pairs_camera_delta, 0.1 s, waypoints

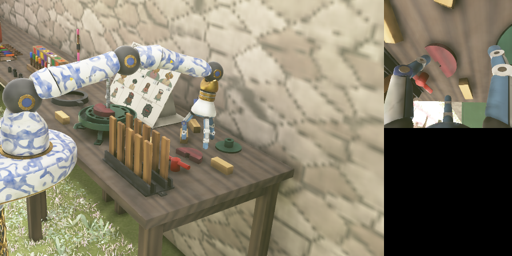R 20 38 1710, -22 95 23, 96 25 -14, 134, tips 0 -48 151, 76 44 144, -76 44 144. Base. Camera 764, 8 -92 -39

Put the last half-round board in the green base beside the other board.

position x=+1 y=+0 z=+0 rotation rx=+0.1 ry=+0.0 rz=-0.2 grip=+8 thumb thumb_x=+0 thumb_y=-30 thumb_z=-5 index index_x=+0 index_y=+0 index_z=+0 middle middle_x=+0 middle_y=+0 middle_z=+0 | base forward=+0 left=+1 turn_left=+0.0
